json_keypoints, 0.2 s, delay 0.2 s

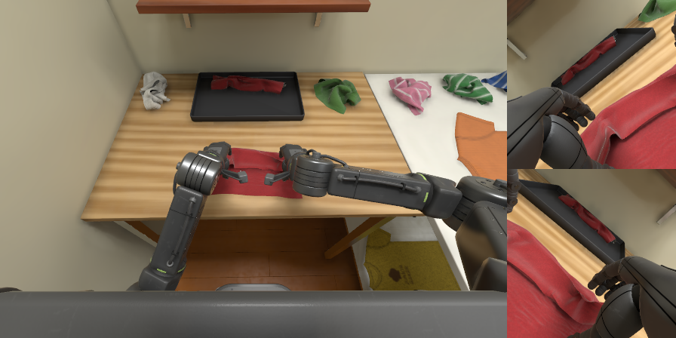R 460 -87 923, 16 7 -98, 99 1 16, 59, tips 13 4 105, 18 75 106, 3 75 106, -11 75 102, -23 76 91. L 464 74 929, 18 -9 -98, -98 0 -18, 59, tips 12 -4 105, 18 -75 106, 3 -75 106, -10 -76 102, -23 -74 92. Base. Head 0 57. Camera 122 -1 1436, 54 0 -84, 0 -100 0
{"right": {"points": [440.9, -95.6, 1041.0, 421.3, -87.3, 916.5, 499.0, -86.4, 929.2], "thumb": [12.6, 3.8, 104.8], "index": [17.7, 74.9, 105.6], "middle": [3.1, 75.3, 105.5], "ring": [-10.6, 75.4, 101.9], "little": [-22.9, 76.0, 90.9]}, "left": {"points": [442.5, 84.3, 1047.0, 425.1, 73.8, 922.3, 502.7, 73.7, 936.4], "thumb": [12.1, -3.7, 104.7], "index": [17.8, -75.2, 105.8], "middle": [3.3, -75.1, 105.6], "ring": [-10.4, -75.5, 102.4], "little": [-22.8, -74.3, 91.9]}, "base": [0.0, 0.0, 0.000], "head": [-0.001, 0.999]}

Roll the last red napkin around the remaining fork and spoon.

{"right": {"points": [450.2, -96.1, 1047.1, 418.1, -88.2, 925.1, 497.3, -87.4, 930.1], "thumb": [12.7, 3.4, 104.8], "index": [17.6, 74.7, 105.5], "middle": [3.2, 75.6, 105.5], "ring": [-10.5, 75.2, 101.9], "little": [-23.0, 75.2, 91.0]}, "left": {"points": [443.3, 88.0, 1041.3, 421.3, 79.4, 917.1, 499.9, 80.5, 928.5], "thumb": [12.1, -3.3, 104.7], "index": [17.8, -75.5, 105.8], "middle": [3.3, -74.5, 105.6], "ring": [-10.4, -75.1, 102.4], "little": [-23.4, -76.8, 90.8]}}
